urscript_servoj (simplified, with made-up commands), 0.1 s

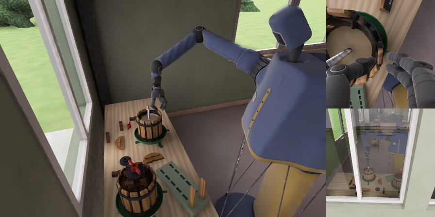R joints 112 45 -127 103 -69 11 -77, 754 -356 296, -3 -2 -100, -75 -66 4, 24, tips 0 -24 176, 15 23 178, -15 23 178. Torso joints 776. Base. Camera 471 882 1095, 17 -83 -54, -98 -18 -4
servoj([1.9549, 0.7894, -2.2114, 1.7953, -1.1999, 0.1898, -1.3456])
rq_move(214)
set_thumb([0.000, -0.024, 0.176])
set_index([0.015, 0.023, 0.178])
set_middle([-0.015, 0.023, 0.178])
set_torso([0.776])
set_base([0.000, 0.000, 0.0000])

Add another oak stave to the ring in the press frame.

servoj([2.0026, 0.7829, -2.1804, 1.8488, -1.2441, 0.2218, -1.2973])
set_thumb([0.000, -0.025, 0.176])
set_middle([-0.015, 0.024, 0.178])
